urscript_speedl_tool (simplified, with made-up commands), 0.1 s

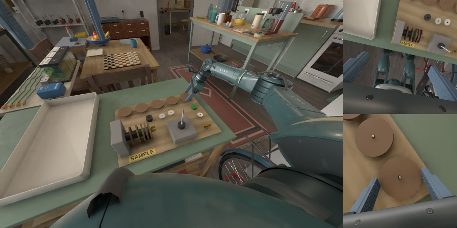R 97 447 583, -46 89 0, 2 1 100, 76. L -196 59 254, 0 100 0, 93 0 37, 110. Base. Head -22 46. Camera 483, 0 73 69, 100 0 0

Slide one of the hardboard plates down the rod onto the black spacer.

right: speedl(in_tool([-0.007, -0.002, 0.006, 0.00, 0.00, 0.00]), a=5)
right: rq_move(78)
left: speedl(in_tool([0.000, 0.000, 0.000, 0.00, 0.00, 0.00]), a=5)
left: rq_move(0)
set_base([0.000, 0.000, 0.00])
set_head([0.00, 0.00])
